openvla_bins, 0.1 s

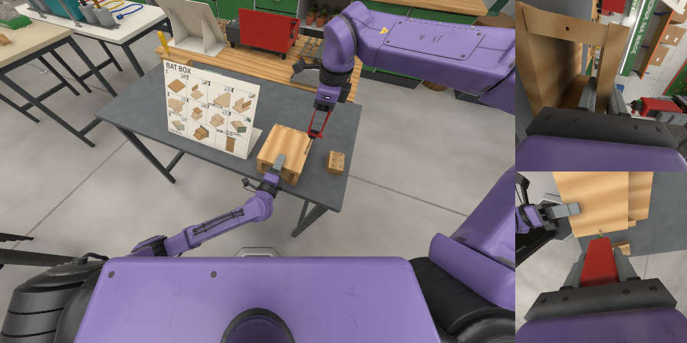R 181 -152 506, 4 52 85, 38 -80 46, 46. L 88 -43 648, 41 -79 46, 0 -50 -87, 22. Base. Head 0 60. Camera 636, 0 -50 -87

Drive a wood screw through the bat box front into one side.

128 128 128 128 128 128 97 128 128 128 128 128 128 0 128 128 128 128 128
